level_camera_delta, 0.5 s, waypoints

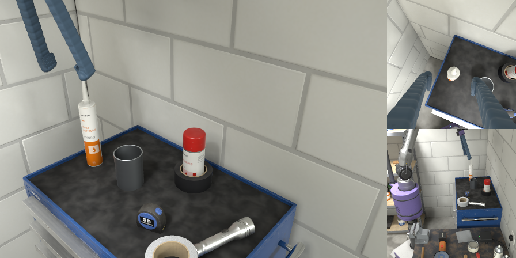R -338 307 873, 12 97 23, 90 0 -44, 110. Camera 650, 1 49 87, 100 -2 0

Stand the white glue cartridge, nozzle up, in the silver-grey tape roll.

R526652539501500501500
